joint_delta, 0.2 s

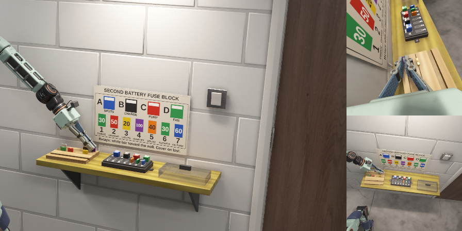R joints -14 71 -49 109 5 10 -92, 398 -389 779, -11 -70 -71, -99 16 0, 5. Torso joints 349. Base. Camera -1355 -839 1355, 97 6 -23, 8 -100 6

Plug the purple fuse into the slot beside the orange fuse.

R496479492510491507494495 B500500500
